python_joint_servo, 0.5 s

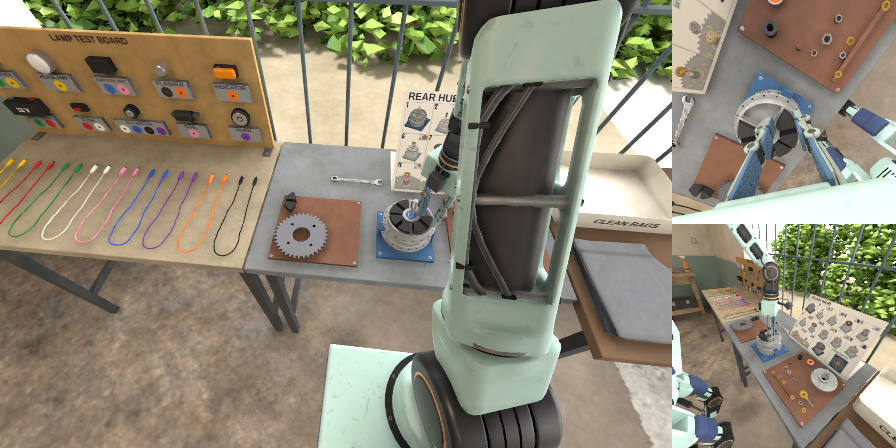R joints -17 30 -28 116 22 39 19, 458 -47 123, 0 1 -100, -70 -71 0, 33. Torso joints 414. Base. Camera -8 143 711, 57 6 -82, 11 -99 0
arm.servo_j([-0.290, 0.525, -0.483, 2.031, 0.391, 0.675, 0.328])
arm.gripper.move(0.033)
torso.move(0.414)
base.move(0.000, 0.000, 0.000)

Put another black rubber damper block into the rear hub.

arm.servo_j([-0.287, 0.530, -0.480, 2.032, 0.394, 0.669, 0.325])
arm.gripper.move(0.039)
